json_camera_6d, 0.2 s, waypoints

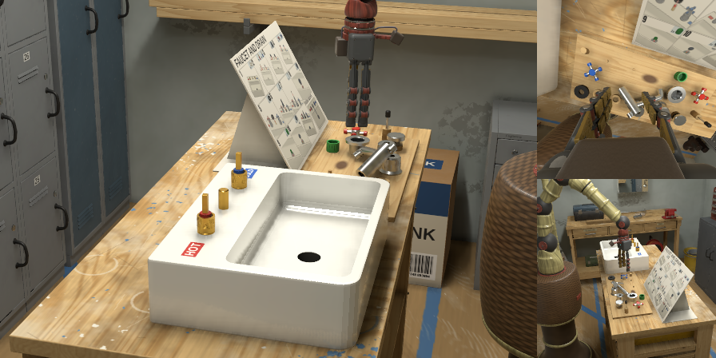R 184 -143 1928, -3 93 36, -8 -36 93, 62. Base. Camera 1606, 2 -93 -37
{"arm": {"position": [0.184, -0.143, 1.928], "rotation": [-0.996, 0.005, -0.085, -0.081, -0.364, 0.928], "gripper": 0.062}, "base": [0.000, 0.000, 0.000]}

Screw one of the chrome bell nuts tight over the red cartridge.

{"arm": {"position": [0.216, -0.142, 1.977], "rotation": [-0.992, 0.028, -0.123, -0.124, -0.369, 0.921], "gripper": 0.062}, "base": [0.000, 0.000, 0.000]}
